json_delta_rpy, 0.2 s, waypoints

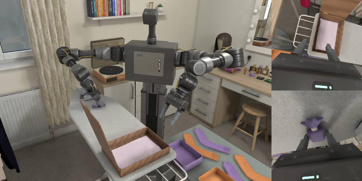R 237 -347 899, -31 26 -91, -65 -76 0, 54. L 620 209 1109, 44 -37 -82, -64 -76 0, 65. Base. Camera 1491 307 1680, -86 -25 -43, -28 96 0

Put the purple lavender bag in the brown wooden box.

{"right": {"position": {"x": 2.9, "y": 1.4, "z": 33.9}, "rotation": {"roll": 0.0, "pitch": -0.1, "yaw": -0.1}, "grip": 0.47}, "left": {"position": {"x": -0.1, "y": 0.0, "z": 0.1}}}
